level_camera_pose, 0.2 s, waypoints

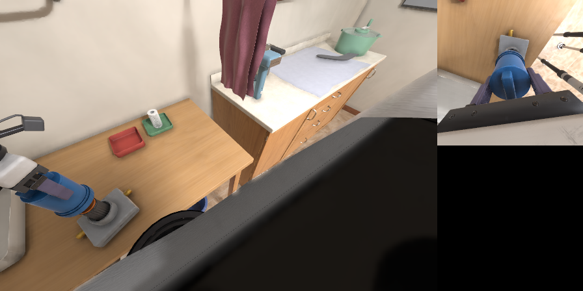R -379 319 123, 0 100 0, 98 0 -21, 69. Base. Camera 560, 0 79 62, 100 0 0
R405580281500600500598500479069 B500500500

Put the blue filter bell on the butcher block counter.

R396575287500600499598499478060
